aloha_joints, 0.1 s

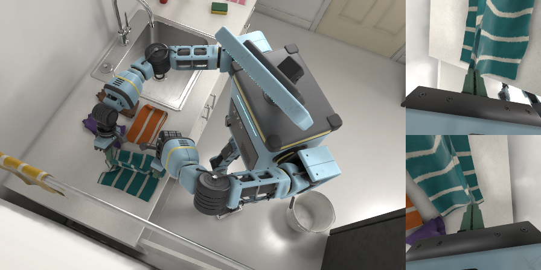R joints 91 26 -88 67 97 -64 -101, 602 -104 1032, 19 40 -89, 61 66 43, 2. L joints 116 1 -122 98 84 -71 52, 445 17 1014, 37 22 -90, -62 -67 -41, 3. Torso joints 521. Base. Camera 469 400 2173, -21 -38 -90, -94 33 7
[2.024, 0.019, -2.134, 1.710, 1.467, -1.236, 0.914, 0.02, 1.584, 0.446, -1.535, 1.166, 1.692, -1.109, -1.757, 0.02, 0.521, 0.000, 0.000, 0.000]

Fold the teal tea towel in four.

[2.021, 0.022, -2.136, 1.712, 1.470, -1.236, 0.913, 0.01, 1.583, 0.444, -1.536, 1.163, 1.688, -1.107, -1.756, 0.00, 0.521, 0.000, 0.000, 0.000]
